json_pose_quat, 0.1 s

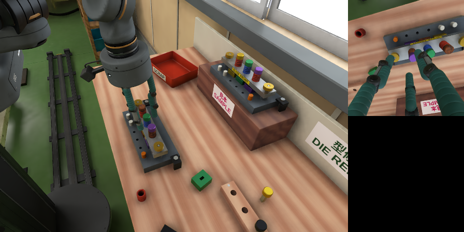R 425 -159 167, 11 -1 -99, -47 88 -6, 48. Base. Camera 336 -571 580, 28 65 -70, 92 -39 1
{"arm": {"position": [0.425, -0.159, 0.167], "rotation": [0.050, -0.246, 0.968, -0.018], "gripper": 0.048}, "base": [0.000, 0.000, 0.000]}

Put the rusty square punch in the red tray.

{"arm": {"position": [0.436, -0.108, 0.162], "rotation": [0.028, -0.251, 0.967, -0.012], "gripper": 0.042}}
